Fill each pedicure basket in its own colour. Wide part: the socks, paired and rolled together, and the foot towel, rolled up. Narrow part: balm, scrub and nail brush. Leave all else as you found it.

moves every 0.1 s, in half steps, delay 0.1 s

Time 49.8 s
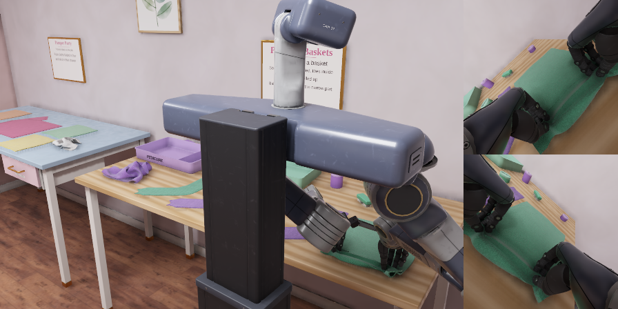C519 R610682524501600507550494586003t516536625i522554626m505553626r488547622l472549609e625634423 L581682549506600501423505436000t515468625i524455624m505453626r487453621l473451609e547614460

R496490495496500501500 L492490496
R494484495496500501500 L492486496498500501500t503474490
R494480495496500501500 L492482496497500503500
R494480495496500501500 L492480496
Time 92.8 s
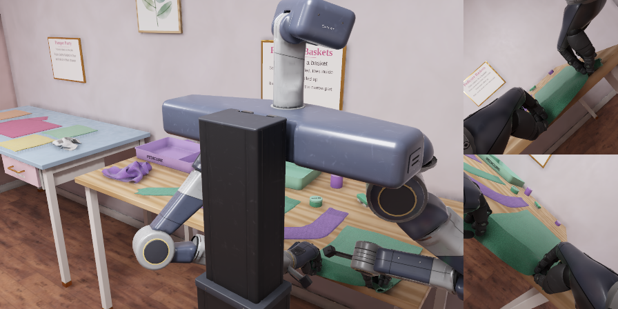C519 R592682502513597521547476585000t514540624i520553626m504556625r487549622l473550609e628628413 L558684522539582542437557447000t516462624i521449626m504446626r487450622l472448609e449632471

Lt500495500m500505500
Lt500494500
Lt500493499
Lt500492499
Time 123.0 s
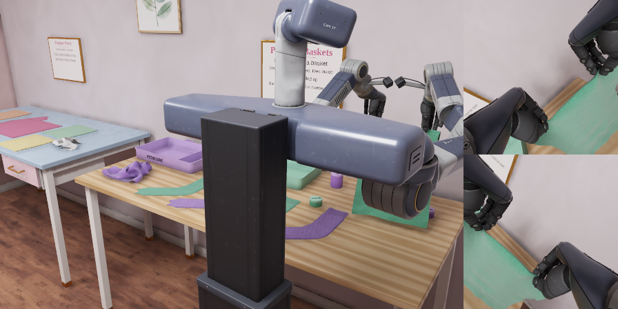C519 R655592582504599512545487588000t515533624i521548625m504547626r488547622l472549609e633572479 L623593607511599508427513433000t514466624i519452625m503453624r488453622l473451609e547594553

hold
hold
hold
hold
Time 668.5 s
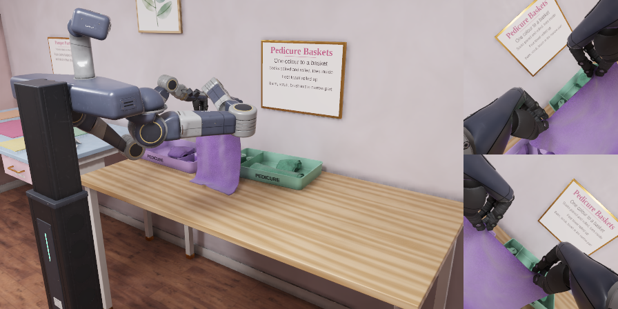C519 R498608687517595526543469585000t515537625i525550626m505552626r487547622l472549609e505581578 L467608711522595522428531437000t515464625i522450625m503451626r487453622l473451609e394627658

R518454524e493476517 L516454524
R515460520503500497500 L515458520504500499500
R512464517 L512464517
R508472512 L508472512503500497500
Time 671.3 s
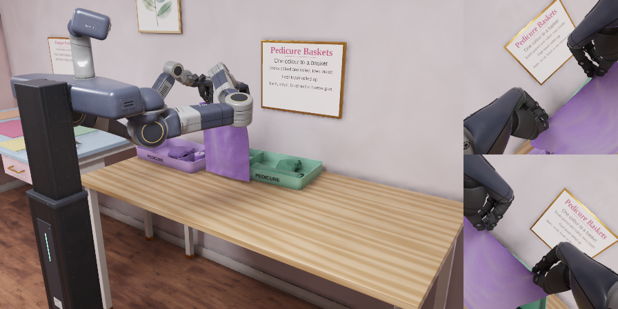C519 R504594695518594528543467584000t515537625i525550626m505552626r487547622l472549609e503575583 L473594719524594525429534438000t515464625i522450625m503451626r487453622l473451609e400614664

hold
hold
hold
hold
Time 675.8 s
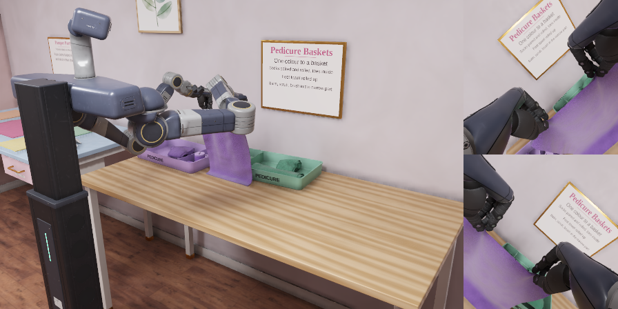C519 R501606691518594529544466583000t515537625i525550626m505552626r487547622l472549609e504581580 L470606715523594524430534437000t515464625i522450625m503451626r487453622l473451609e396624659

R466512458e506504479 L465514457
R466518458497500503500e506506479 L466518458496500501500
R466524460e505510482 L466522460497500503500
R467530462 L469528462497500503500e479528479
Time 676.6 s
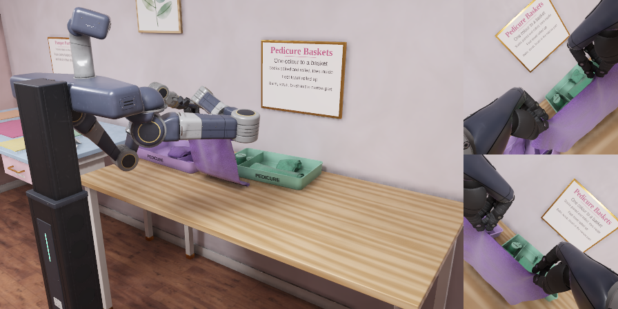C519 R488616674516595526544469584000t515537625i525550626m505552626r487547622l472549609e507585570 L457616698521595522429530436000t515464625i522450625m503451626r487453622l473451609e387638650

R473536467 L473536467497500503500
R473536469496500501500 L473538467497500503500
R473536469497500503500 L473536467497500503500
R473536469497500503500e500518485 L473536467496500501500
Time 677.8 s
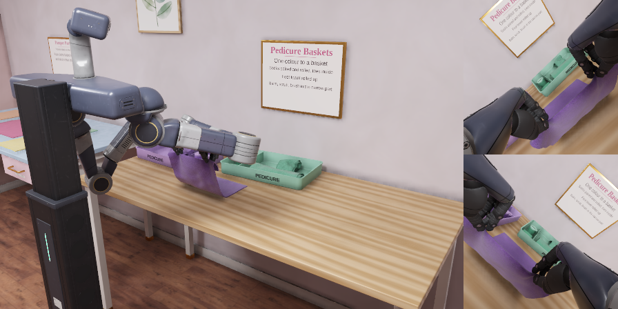C519 R471641653512597520545477586000t515537625i525550626m505552626r487547622l472549609e506600560 L440641676516598515428522434000t515464625i522450625m503451626r487453622l473451609e365653630

R473538469497500503500e494522487 L475538468497502503500
R473538469495500504500 L475538468497502503500
R473538469 L473538469497500503500
R473538469496500501500 L473538469494498502500
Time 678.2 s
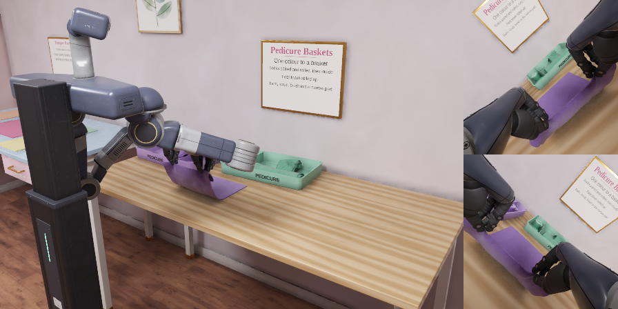C519 R466650646509598517546480587000t515537625i525550626m505552626r487547622l472549609e504605557 L435649669514598513427519435000t515464625i522450625m503451626r487453622l473451609e355655622

R473538469495500504500 L473538467494500502500
R475538468495500504500 L473538469497500503500
R473538469497500503500e492516488 L473538469497500503500
R473538467495500504500e493514490 L475538466495500504500
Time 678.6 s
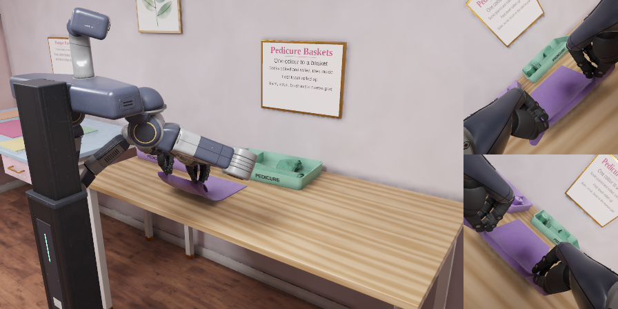C519 R461657640507599515546484587000t515537625i525550626m505552626r487547622l472549609e502611554 L430657663512599510427516434000t515464625i522450625m503451626r487453622l473451609e345655615

R473538467495500504500e493516490 L475538466495500504500
R473538467495500504500 L473536469495500504500
R473536469495500504500 L473534469495500504500
R476530472495498504500 L476532470495500504500
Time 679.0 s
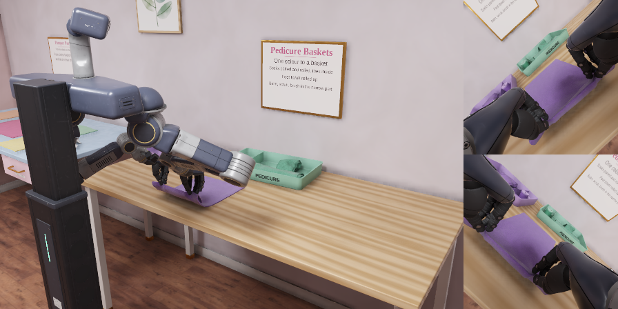C519 R455667632504599511547488588000t515537625i525550626m505552626r487547622l472549609e501615552 L424666655509599506426511433000t515464625i522450625m503451626r487453622l473451609e335653608

R479526475495500504500 L479528475497500503500
R484520482 L486520481497500503500
R489514487498500501500 L489514487
L493506492
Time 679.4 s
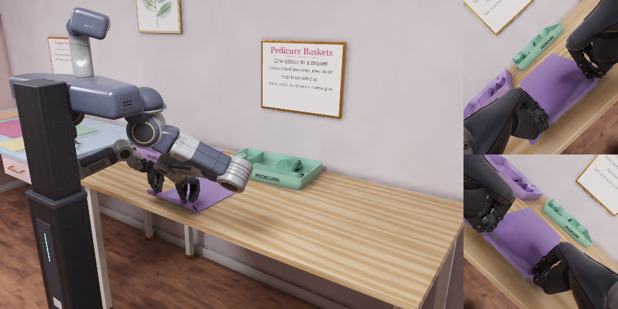C519 R451673627502600508547492588000t515537625i525550626m505552626r487547622l472549609e499618550 L420672650507600503426507433000t515464625i522450625m503451626r487453622l473451609e329651604

hold
R497500499
L498500501
hold
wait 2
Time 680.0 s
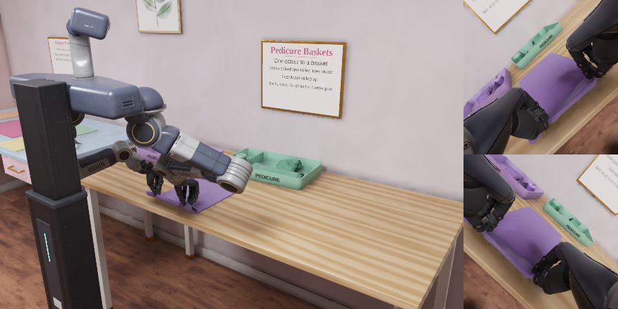C519 R450674626502600508547492588000t515537625i525550626m505552626r487547622l472549609e499618550 L419673649506600503426506433000t515464625i522450625m503451626r487453622l473451609e327650603

hold
R501496502498500501500 L501498502498500501500
R501496504495500504500 L501498504495500504500
R504496507492500507500 L504496507494500506500
R507494508492500507500 L506496511492500507500
R509494510492500507500 L508496512490500507500
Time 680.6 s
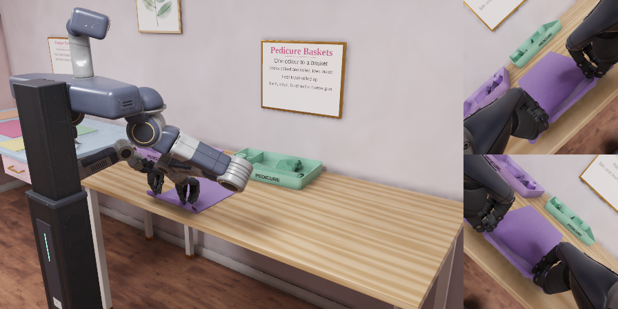C519 R450674626499600504547497588000t515537625i525550626m505552626r487547622l472549609e499617550 L420673650504600500426503433000t515464625i522450625m503451626r487453622l473451609e331652605

R507494510490498507500 L508494512490502507500
R507492508490498507500e509482514 L508494512492502507500
R507492508492500507500e508484512 L506496513492500507500
R507496510492500507500e506488511 L506496513490500507500
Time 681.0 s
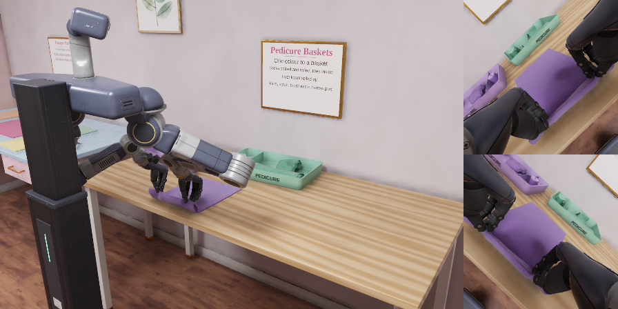C519 R452672628493600497546506588000t515537625i525550626m505552626r487547622l472549609e501614552 L422672652498600493426494433000t515464625i522450625m503451626r487453622l473451609e339654610

R507498510490500507500e506488513 L508498512490500507500
R508498512490500507500 L508500512492500507500
R508500512490500507500 L508500512492500507500
R508500512492500507500 L508500512490500507500
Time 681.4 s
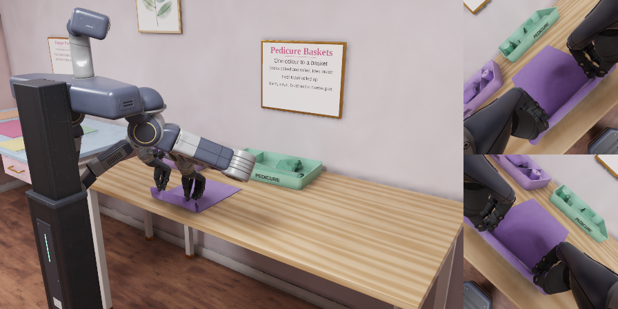C519 R454672631488599489546515587000t514537625i525550625m505552626r487547622l472549609e502612555 L423672655493599485426485434000t515464625i522450625m503451626r487453622l473451609e346655616

R510500512492500507500 L508500512490500507500
R511502513490500507500 L511502513492500507500
R511506513490500507500 L511504515492500507500
R511508515490500507500 L511508515490500507500
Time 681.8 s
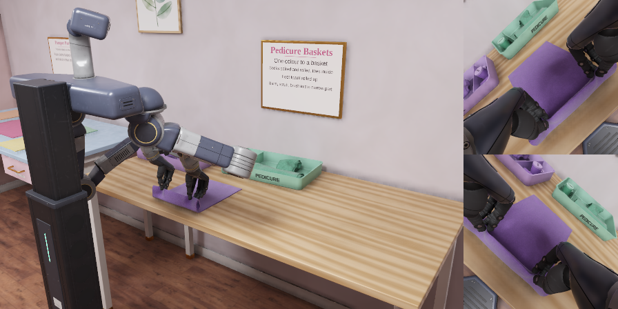C519 R456672633482597482545524586000t514537625i525549625m505552626r487547622l472549609e503610558 L425672658487597478427476436000t515464625i522450625m503451626r487453622l473451609e353655621

R514510517492500507500 L512512517490500507500
R514514519492500507500 L512514519492500507500
R514516519492500507500e500496519 L512516519492500507500
R512516517494500506500e500494519 L512516517493500504500
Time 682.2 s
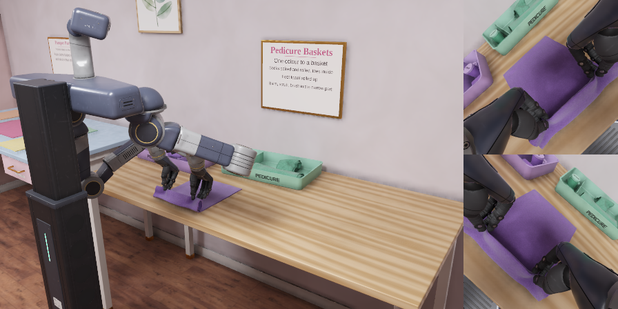C519 R459675637477594475543533584000t514537625i525549625m505552625r487547622l472549609e502610561 L428675661482594471429467438000t515463625i522450625m503451626r487453622l473451609e359655626

R511516513495500504500e499498515 L511516513495500504500
R507514510497500503500e497506509 L507512510
R504510507 L504508507498500501500
hold
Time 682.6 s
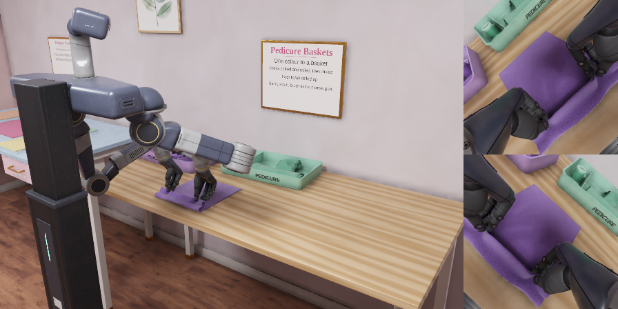C519 R461678640473592471542538582000t514537625i525549625m505551625r487547622l472549609e502610564 L431678664478592467430462439000t515463625i522450625m503451626r487453622l473451609e363654629

R500500500500500500500
L497500499
hold
R497498499
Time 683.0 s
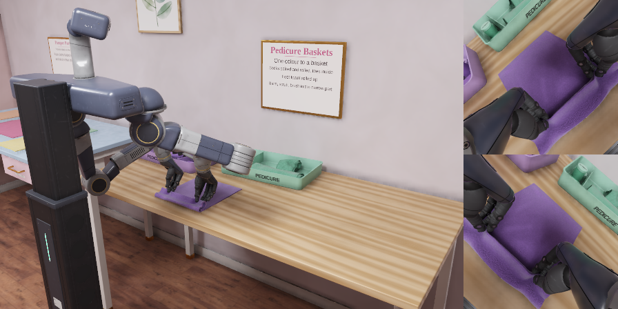C519 R462679641473592471542539582000t514537625i525549625m505551625r487547622l472549609e502610565 L431679665478592466430462440000t515463625i522450625m503451626r487453622l473451609e363654630

hold
hold
R501500502 L501500502
R503502503 L503502503
R503504503 L504504505
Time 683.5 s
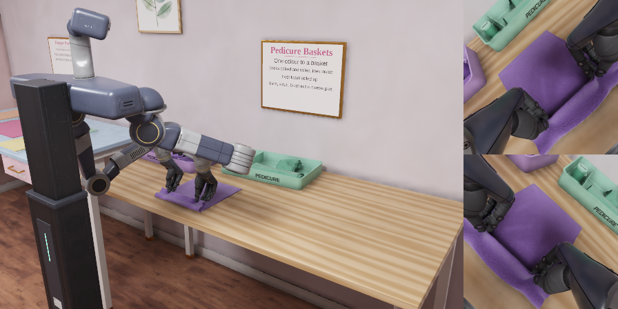C519 R462679641473592471542538582000t514537625i525549625m505551625r487547622l472549609e502610565 L431679665478592467430462440000t515463625i522450625m503451626r487453622l473451609e363654630

R503504503 L502504506503498501500
R501502502
L500500500500500500500
hold
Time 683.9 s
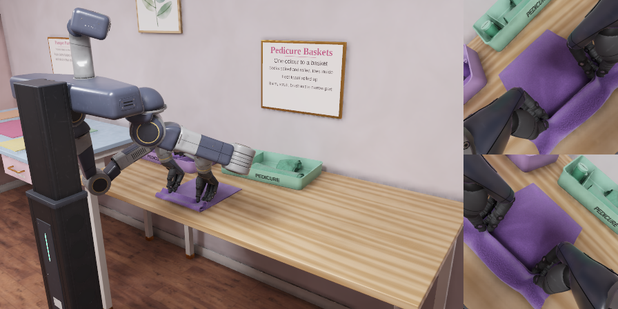C519 R463680642473592471542539582000t514537625i525549625m505551625r487547622l472549609e502610565 L432680666478592467431462439000t515463625i522450625m503451626r487453622l473451609e364653630

hold
R500496500i495488495 L496496501
R501494502t502517493i496493497m499498498r500505500l499505501 L496494501t501482493i498507497m501501498r500495500l498495501
Rt501501498i497506500m499509500r500513500l498514501 Lt500499498i499491501m500489500r500487500l498490501
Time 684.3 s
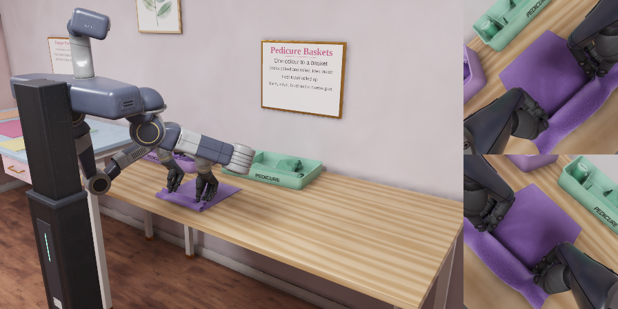C519 R463679642473592471542538582000t514537625i523550626m505552625r487547622l472549609e502610565 L432680666478592467431462439000t515463625i522450625m503451626r487453622l473451609e364653630

Rt502490500i499515500m499512500r499520500l499519500 Lt500510500i500483501m500483500r500480500l499482501
R499498498t502488500i499518500m500514500r500516500 Lt500513500i499483500m500486500r500483501l500485500
Rt502487500i499519499m500511500r500511500l501507499 Lt500513501i500486499m500488500r500489500l501491499
Rt500494500i499508500m500506500l501505499 Lt500506500i500495499m500495500l501494499
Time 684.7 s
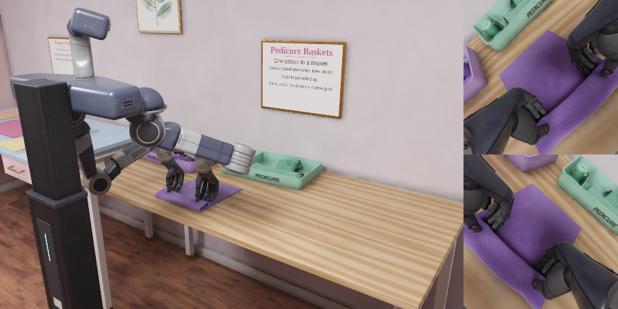C519 R463679642473592471542538582022t515528624i522565626m504565625r487566622l471567610e502610565 L432679666478592467431461439022t515472624i521434626m504435625r487434622l471434610e364653631

Rt500499500i500501500 Lt500501500
Li500501500
hold
hold
R500492500501500497500 L498492501503502497500
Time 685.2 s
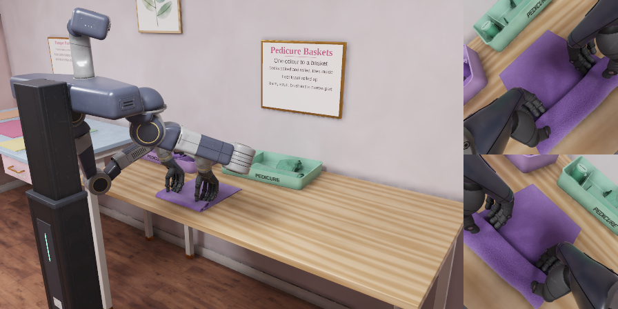C519 R463679642473592471542538582028t515525624i521568626m504568625r487569622l472571609e502610565 L432679666478592467431461439028t515475624i521431625m504431625r487431622l472429609e364653631

R500486500505500494500 L499484503506502494500
R501480497508500491500 L499478503508500491500
R499478496512500490500 L498476501512500490500
R496482493513500489500 L494480494513500489500
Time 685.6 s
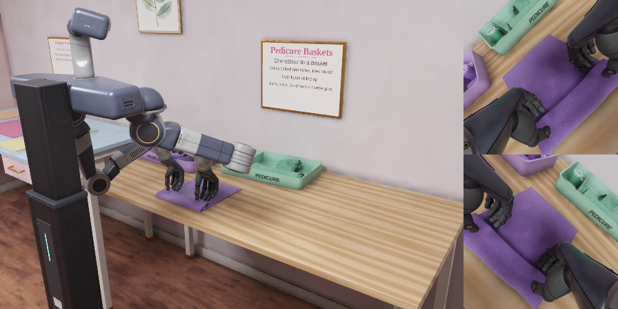C519 R464677642476594474543534583028t515525624i521568626m504568625r487569622l472571609e502609565 L432677667481594470429466438028t515475624i521431626m504431625r487431622l472429609e363654630

R490488488513500489500 L489488487512500490500
R487492485513500489500e501500483 L487494485512500490500
R486494483512500490500 L487494485513500489500
R487494485512500490500 L487494485513500489500
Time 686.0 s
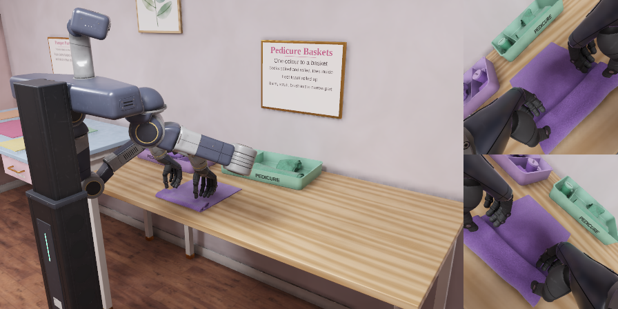C519 R463674641484597484545522586028t515525624i521568626m504568625r487569622l472571609e503609561 L431674665489597480427478435028t515475624i521431626m504431625r487431622l472429609e358655625

R485494486513500489500 L487494485513500489500
R486494483513500489500 L487494485513500489500
R486494483512500490500 L486494483512500490500
R487494485512500490500 L486496483512500490500
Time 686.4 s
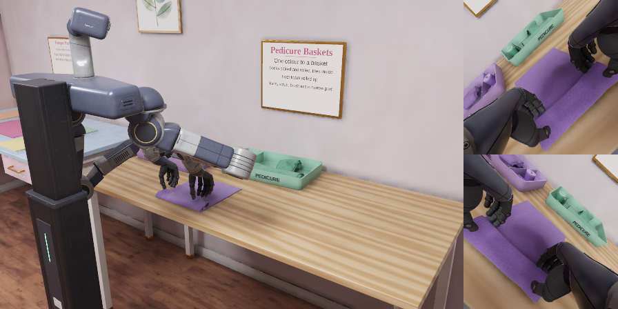C519 R461673638490599492547511588028t515525624i521568626m504568625r487569622l472571609e502611557 L429673663496599489426489434028t515475624i521431626m504431625r487431622l472429609e350655618

R487494485513500489500 L487496485512500490500
R488496487512500490500 L488496487512500492500
R490496488508500493500e498504494 L490494488510500493500
R491496492507500496500 L493496492506500494500
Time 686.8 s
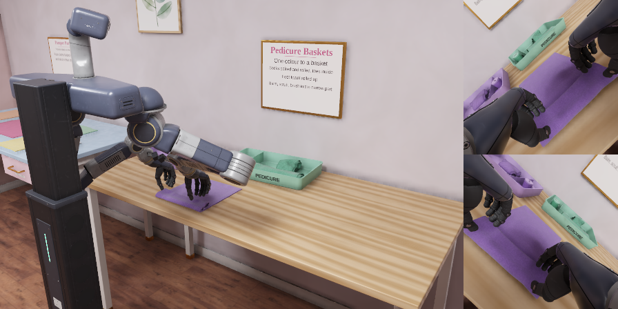C519 R458672635499600503547498588028t515525624i521568626m504568625r487569622l472571609e501614553 L426672660504600499425502433028t515475624i521431626m504431625r487431622l472429609e342654612

R494496494505500496500 L494498494505500496500
hold
hold
hold
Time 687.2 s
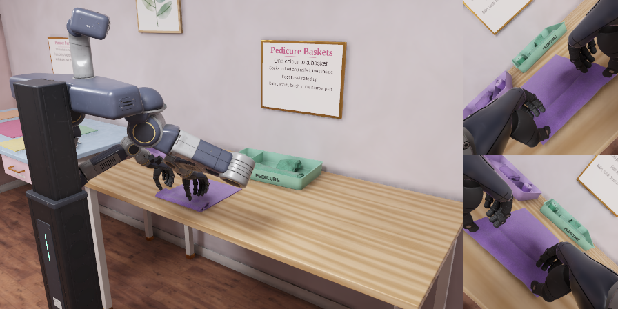C519 R457671634501600506547494588028t515525624i521568626m504568625r487569622l472571609e501615552 L426671659507600503425507434028t515475624i521431626m504431625r487431622l472429609e338654609

hold
hold
R500500500
L500500500
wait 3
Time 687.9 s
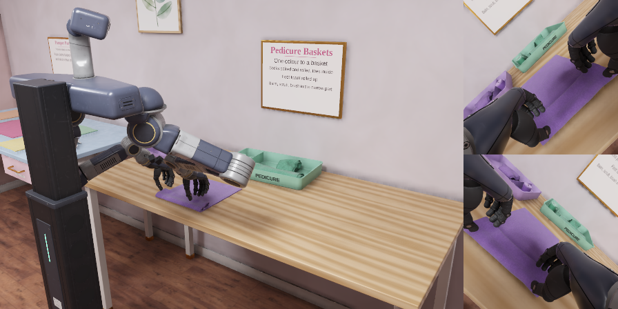C519 R457671634501600506547494588028t515525624i521568626m504568625r487569622l472571609e501615552 L426671659506600503425507434028t515475624i521431626m504431625r487431622l472429609e338654610

R493510492505500496500 L491508492505500494500
R489520487510500493500 L487520485510500491500
R487526485512500492500 L486526483510500493500
R488528489510498493500 L490530488508498493500
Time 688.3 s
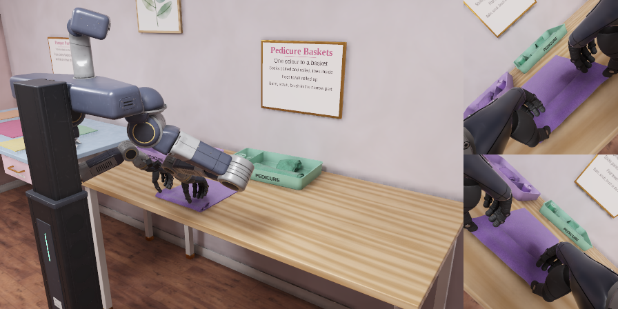C519 R456674633504599511547488588028t515525624i521568626m504568625r487569622l472571609e499617550 L425674657510599507426512434028t515475624i521431626m504431625r487431622l472429609e334652606

R494534494508498493500 L494536495506498494500
R499536498505500496500 L498536501507500496500
R500524500 L500522500
R498506501502500499500
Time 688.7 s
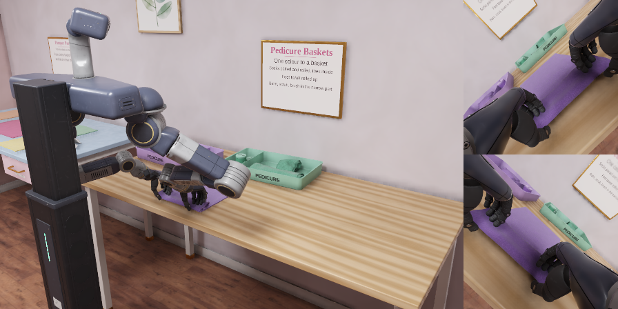C519 R456682632508598516546482587028t515525624i521568626m504568625r487569622l472571609e497621548 L424681657514598512427518434028t515475624i521431625m504431625r487431622l472429609e328650601

R497500499
L498500501
Lm501500500
hold
hold
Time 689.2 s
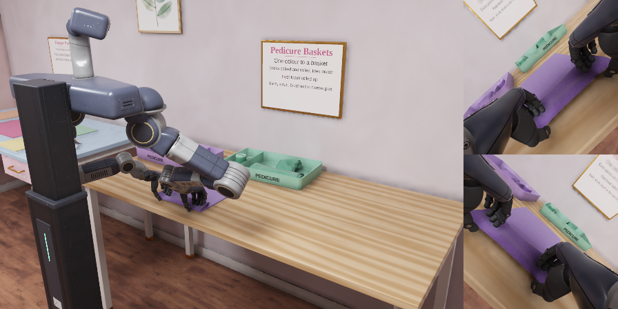C519 R456682632508598517546481587028t515525624i521568626m504568625r487569622l472571609e496621548 L424682657514598512427519434028t515475624i521431625m504432625r487431622l472429609e327650601

Ri499500500 Li500501500
L499502498
R498502501 L500504500
L500506500
Ri500501500m501500501
L497502499
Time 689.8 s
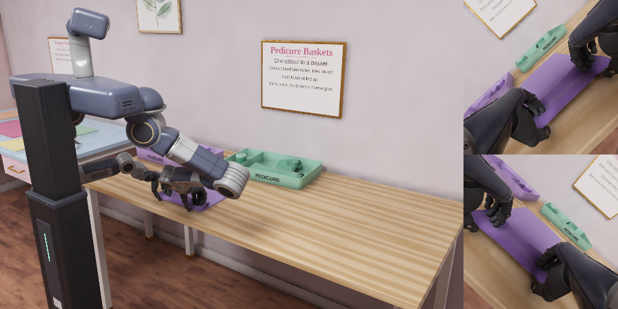C519 R456682632508598517546481587028t515525624i520568625m504568625r487569622l472571609e496621548 L424682657514598512427519434027t515475624i521432625m504432625r487431622l472429609e327650601

Ri501501500 Li500499500m499500501
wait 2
Rt500505500i500495500m499494500r500494500l500495500 Lt500495500i500505500m500505500r500506500l500505500
Lm500506500
Rt500505500i500495500m500494499r500494500l501495500 Lt500495500i500505500r500506500l500505500
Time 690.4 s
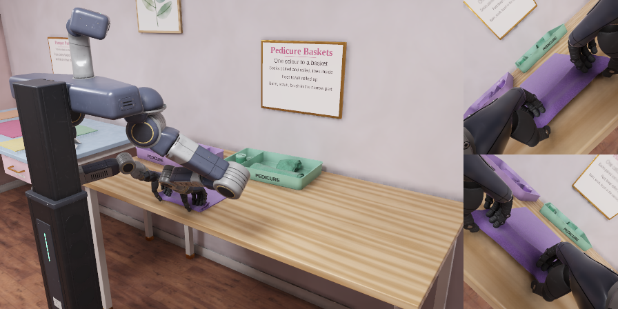C519 R456682632508598517546481587024t515527624i521567625m504566626r487567622l472569609e496621548 L424682657514598513427519435024t515472624i521434626m504434626r487433622l472431609e327650601

Rt500504500i500495500m500494499r500494500l501495500 Lt500496500i500506500m500506500r500506500l500505500
Rt500504500i500495500m500494500r500494500l500495500 Lt500496500i500506500m500506500r500506500l500505500
Rt500504500i500494500m500495500r500494500l500496500 Lt500496500i500506500m500506500r500506499l500505500
Rt500504500i500494500m500495500r500494499l500496500 L497504497498500501500t500495500i500507500m500506500r500507499l501505500
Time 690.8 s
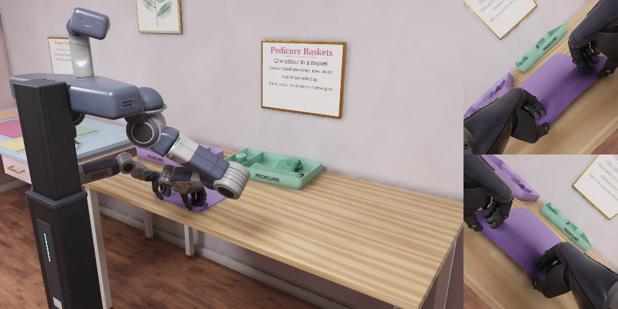C519 R456682632508598517546481587013t515532624i521561626m504560626r487560622l472562609e496621548 L424682657514598513427519435012t515467624i521440626m504440626r487440622l472438609e327650601

Rt500504500i500494500m500494500r500493499l500496500 Lt500495500i500507500m500506500r500506499l501505500
Rt500505500i500493500m500494500r500494499l500496500 Lt500495500i500508499m500507499r500505500l500505500
Rt500505500i500493499m500494499r500495500l500496500 Lt500495500i500508499m500507499r501505500l500505500
Rt500505500i500493499m500493499r500495500l500495500 Lt500494500i500508498m500507499r501505500l500505500
